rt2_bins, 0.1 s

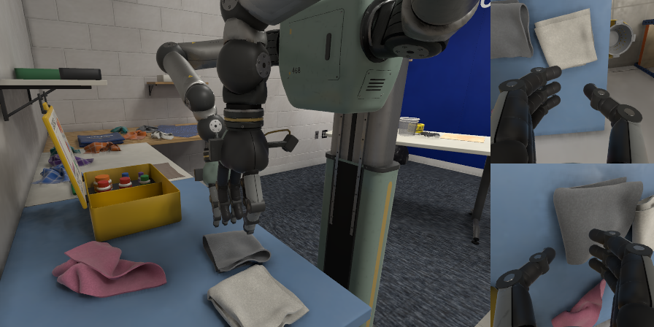R 393 -23 76, 4 28 -96, 13 95 28, 45, tips 0 -32 145, 23 30 147, 0 31 147, -23 31 147. L 467 221 203, 0 0 -100, 17 98 0, 30, tips 0 25 145, 23 -23 146, 0 -23 147, -23 -23 147. Base. Camera 676 580 412, -49 -83 -28, -86 51 1

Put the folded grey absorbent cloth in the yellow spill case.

0 128 129 125 128 128 129 163 128 128 128 128 128 128 128 128 128 128 128 128 128 128 128 128 128 128 193 128 128 128 128 128 128 128 128 128 128 128 128 128 128 128
